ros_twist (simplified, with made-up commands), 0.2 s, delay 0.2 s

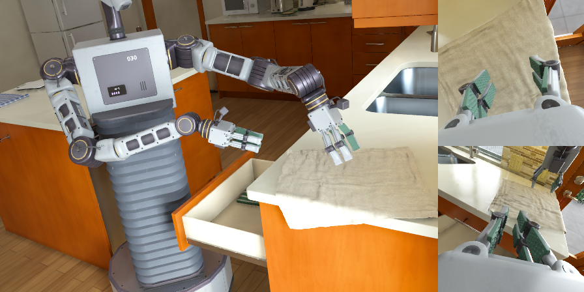R 535 381 984, 43 85 -31, 89 -45 0, 20. L 779 578 1003, 40 32 -86, 76 -64 12, 79. Camera 1808 94 1546, -91 12 -39, 19 97 -14

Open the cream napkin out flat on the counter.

right_twist: {linear: {x: 0.000, y: 0.000, z: 0.000}, angular: {x: 0.00, y: 0.00, z: 0.00}}
right_gripper: {position: 0.020}
left_twist: {linear: {x: 0.030, y: -0.040, z: -0.006}, angular: {x: 0.04, y: 0.16, z: -0.03}}
left_gripper: {position: 0.080}
